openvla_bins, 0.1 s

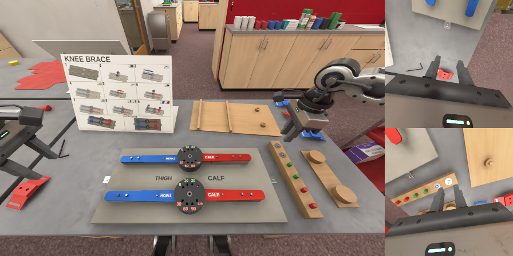R 323 24 439, 0 68 73, 17 -72 67, 24. L -350 85 298, 0 69 73, 1 73 -69, 40. Base. Head 0 47. Camera 427, 0 -68 -73

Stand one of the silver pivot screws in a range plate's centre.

128 132 132 128 128 128 55 128 128 128 128 128 128 94 128 128 128 128 128
